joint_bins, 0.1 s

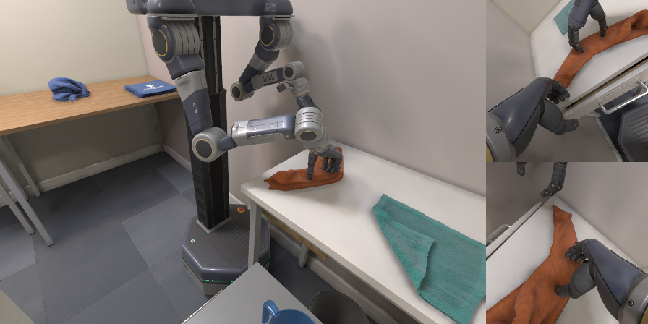R joints -9 26 -17 82 40 -85 -55, 439 54 877, 0 3 -100, 8 100 3, 65, tips 15 7 124, 21 87 125, 4 87 125, -13 88 122, -28 89 109. L joints 2 -32 3 143 4 -79 -4, 271 204 917, -8 0 -100, -100 0 8, 50, tips 15 -14 124, 21 -79 125, 4 -79 125, -13 -80 122, -28 -82 110. Torso joints 629. Base. Camera 728 -557 1313, -62 58 -54, 68 74 1

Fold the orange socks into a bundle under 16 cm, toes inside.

128 128 128 129 128 127 128 174 128 128 128 128 128 128 128 128 128 128 128 128 128 128 128 128 128 128 128 128 128 128 133 128 128 128 128 128 128 128 128 128 128 128 128 128 128 128 128 128 128 128
